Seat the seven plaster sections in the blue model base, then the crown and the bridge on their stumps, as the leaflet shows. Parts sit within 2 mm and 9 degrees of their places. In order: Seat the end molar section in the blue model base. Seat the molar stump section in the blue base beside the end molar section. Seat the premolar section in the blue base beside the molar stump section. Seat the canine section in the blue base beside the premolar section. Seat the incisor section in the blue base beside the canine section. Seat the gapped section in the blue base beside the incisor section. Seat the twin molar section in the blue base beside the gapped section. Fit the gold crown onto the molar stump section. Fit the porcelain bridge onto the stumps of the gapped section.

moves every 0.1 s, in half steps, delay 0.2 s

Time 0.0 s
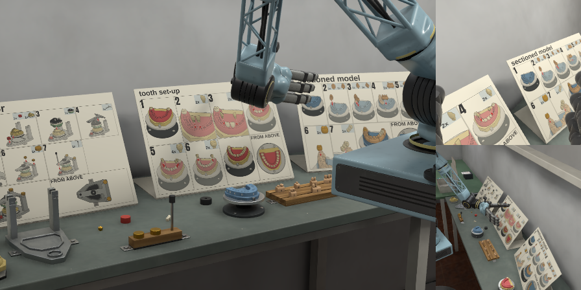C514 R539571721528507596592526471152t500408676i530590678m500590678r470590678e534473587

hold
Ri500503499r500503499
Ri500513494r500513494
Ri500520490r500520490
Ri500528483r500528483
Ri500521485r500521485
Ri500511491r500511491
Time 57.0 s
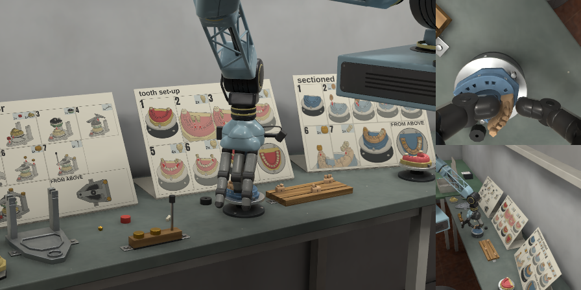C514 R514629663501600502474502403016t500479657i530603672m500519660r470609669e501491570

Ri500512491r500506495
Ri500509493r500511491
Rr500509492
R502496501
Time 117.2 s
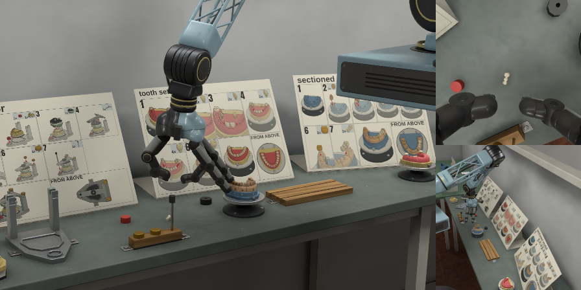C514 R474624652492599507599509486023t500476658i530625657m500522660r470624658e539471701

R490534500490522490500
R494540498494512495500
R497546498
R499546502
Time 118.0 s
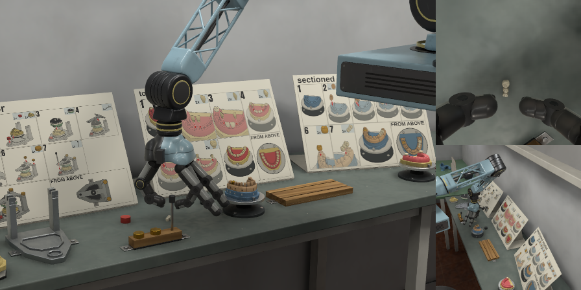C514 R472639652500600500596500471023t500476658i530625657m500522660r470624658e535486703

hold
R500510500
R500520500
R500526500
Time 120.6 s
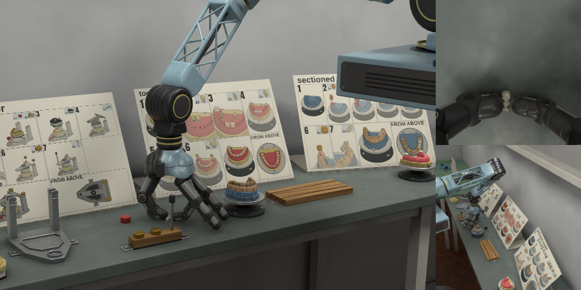C514 R472646652500600500596500470006t500483658i530625657m500512660r470624658e533493703

Rt500501498i500499501m500497498
Rt500502497i500493506m500495496r500497503
Rr500493506
Rt500503498i500492506m500494497r500491507
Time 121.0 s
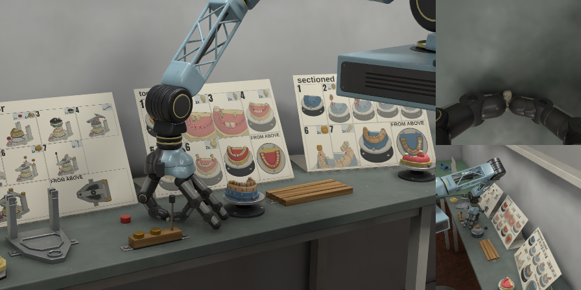C514 R472646652500600500596500470003t500485659i530624657m500511661r470624658e533493703

Ri500492506r500492506
Ri500492506r500493505
Ri500492505r500492506
Ri500492505r500492505
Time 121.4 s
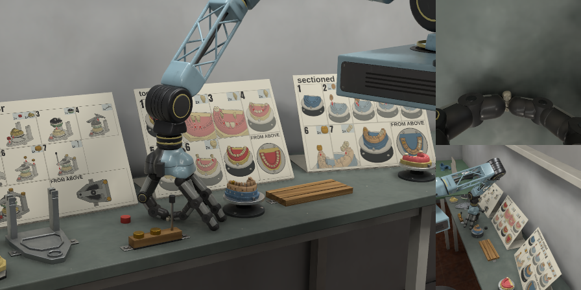C514 R472646652500600500596500470003t500484658i530617663m500510660r470617664e533493703

R497496500i500492505r500492505
R497486500i500492505
R499470502i500492505r500492505
R500452500500498503500i500493504r500492505
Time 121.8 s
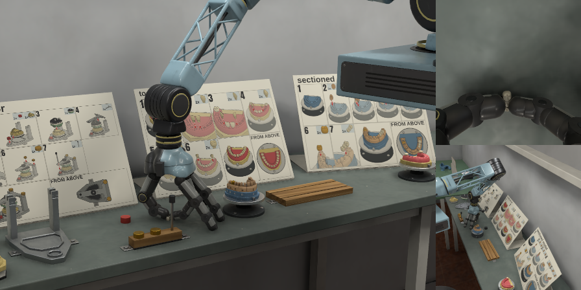C514 R472645652501600500595499470003t500484658i530612667m500510660r470612667e533493703

R500428500502494501500i500494504e522448505
R503410500500490500500e531438506
R508402503500486500500e538430507
R519404508500480500500e545432510
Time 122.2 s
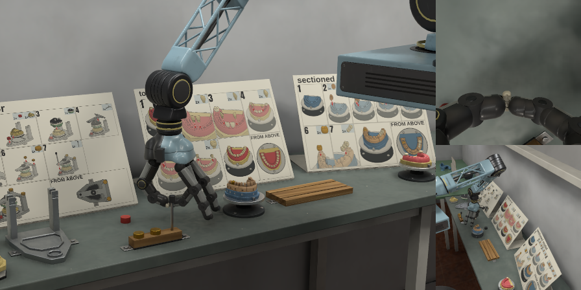C514 R471635652500600500596500472003t500484658i530603672m500510660r470603673e536484704

R546426519498478499500
R575454531500478497500
R591480539500478497500e572462532
R596494540500478500500e573472533
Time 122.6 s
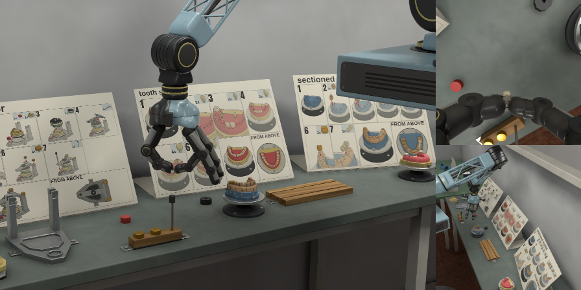C514 R476616654499600500599501485003t500484658i530600674m500510660r470602673e546469706

R597500542500480500500e573476530
R599502540498482499500e573474527
R599502540500482497500e573476524
R594502539501482498500e571478520
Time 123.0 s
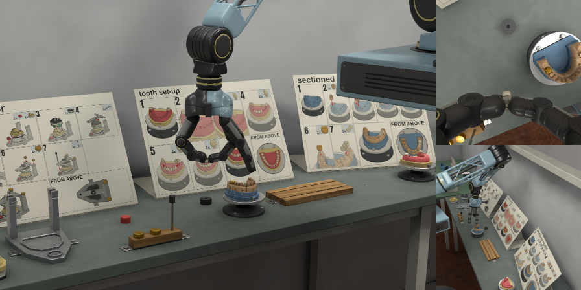C514 R497613662499600501600501501003t500484658i530600674m500510660r470602673e562462712

R581510534501482498500
R566520527498484499500
R538536517498486499500
R515546507500490497500e492538517
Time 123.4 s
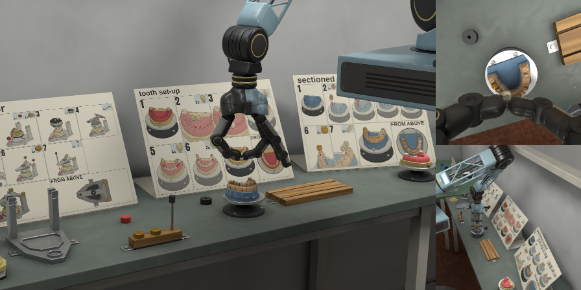C514 R517614670499600501599500515003t500484658i530600674m500510660r470602673e577457717

R502542501501494498500e483540515
R500530500
hold
R500504500
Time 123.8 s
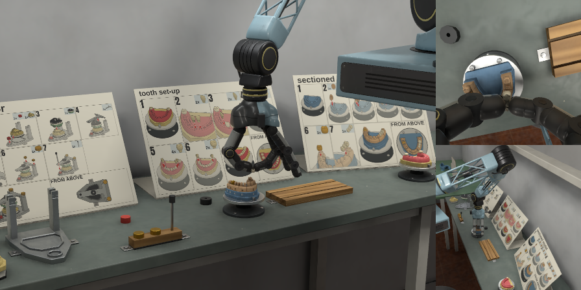C514 R522623673500600500597500524003t500484658i530600674m500510660r470602673e577464721

R500500500
hold
R500500500
R501504498
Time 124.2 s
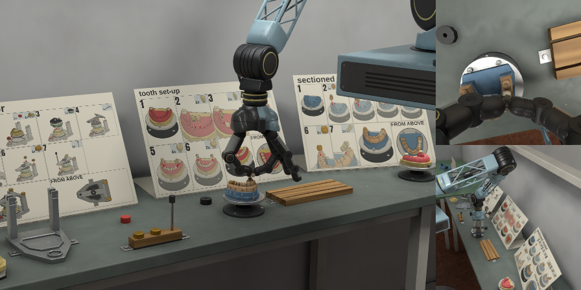C514 R522624673500600500597500523003t500484658i530600674m500510660r470602673e576465721

R502510497
R502510497
R500508500
R500508500
R500510500
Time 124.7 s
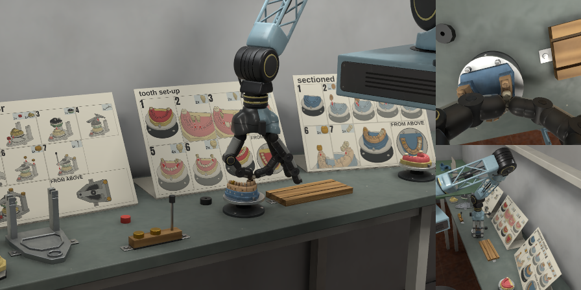C514 R522626672500600500597500523003t500484658i530600674m500510660r470602673e576467721

hold
hold
hold
R500500500
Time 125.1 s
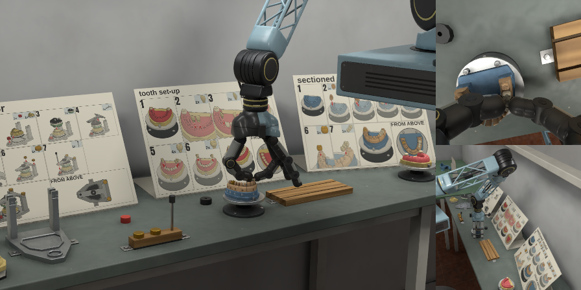C514 R522628672500600500597500523003t500484658i530600674m500510660r470602673e575468721

hold
hold
R500504500
R500506500
hold
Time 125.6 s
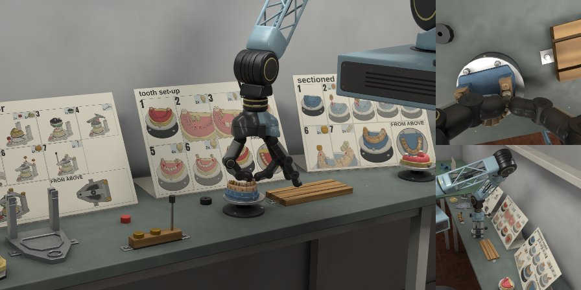C514 R522628672500600500597500523003t500484658i530600674m500510660r470602673e575468721

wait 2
R500500500t500502500m500495498
R500498500t500501500m500498499
Rt500499500m500501500
hold
Rt500499500m500501500
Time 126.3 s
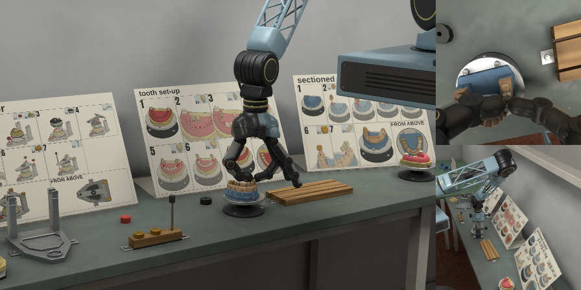C514 R522628672500600500597500523003t500484658i530600674m500510660r470602673e575468721

Rt500498500m500501500
Rt500496500m500503500
Rt500495500i500508495m500506500r500508495
Rt500497500i500516490m500506500r500515490
Rt500499500i500516489r500516489
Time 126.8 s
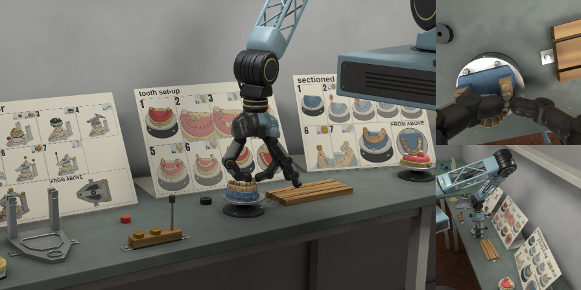C514 R522628672500600500597500523009t500481658i530601674m500513660r470602673e575468721

Ri500515489r500514490
Ri500510492r500510493
Rr500506495
Ri500503497
